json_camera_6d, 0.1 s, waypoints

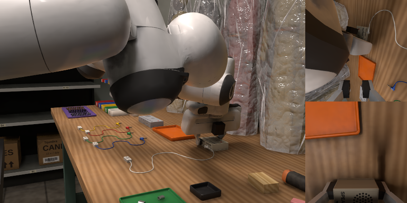R 188 128 930, -7 93 35, 95 -5 32, 60. L 26 -15 854, 73 54 42, -54 83 -13, 19. Camera 1063, 0 -99 -15
{"right": {"position": [0.188, 0.128, 0.930], "rotation": [-0.312, -0.357, 0.880, 0.948, -0.052, 0.315], "gripper": 0.060}, "left": {"position": [0.026, -0.015, 0.854], "rotation": [0.421, 0.132, -0.897, -0.542, 0.830, -0.132], "gripper": 0.019}}

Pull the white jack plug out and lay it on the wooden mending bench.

{"right": {"position": [0.188, 0.121, 0.927], "rotation": [-0.303, -0.357, 0.883, 0.950, -0.044, 0.309], "gripper": 0.050}, "left": {"position": [0.026, -0.015, 0.852], "rotation": [0.421, 0.132, -0.897, -0.542, 0.830, -0.132], "gripper": 0.019}}
